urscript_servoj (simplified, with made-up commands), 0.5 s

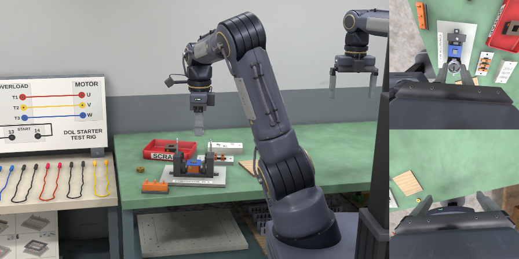R joints -40 25 -15 74 -12 91 27, 450 -76 238, 0 0 -100, 0 -100 0, 110. L joints 6 1 -14 97 -19 75 68, 360 399 152, 0 0 -100, 99 -11 0, 31. Torso joints 437. Base. Camera -1059 454 577, 96 -3 -29, -3 -100 0
right: servoj([-0.7045, 0.4438, -0.2643, 1.2843, -0.2008, 1.5846, 0.4692])
right: rq_move(0)
left: servoj([0.0991, 0.0246, -0.2411, 1.6983, -0.3324, 1.3144, 1.1935])
left: rq_move(183)
set_torso([0.437])
set_base([0.000, 0.000, 0.0000])

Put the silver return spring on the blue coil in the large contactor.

left: servoj([0.1515, 0.0942, -0.2838, 1.7690, -0.3205, 1.1496, 1.1449])
left: rq_move(189)
